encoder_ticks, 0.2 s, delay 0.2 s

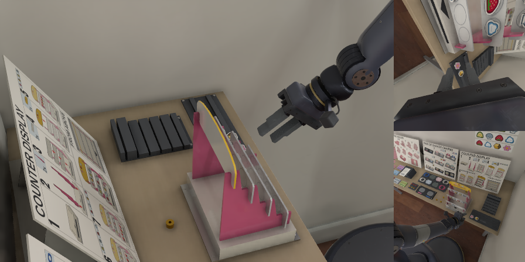R joints 10 34 119 -1 -14 -103, 508 -79 84, 65 -11 -75, 76 12 64, 32. Torso joints 495. Base. Camera 827 705 788, -15 -75 -65, -98 18 3
2164,2437,3397,2032,1887,872,32,495,0,0,2048

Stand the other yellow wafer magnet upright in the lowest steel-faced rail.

2229,2476,3196,2043,2247,812,32,495,0,0,2048
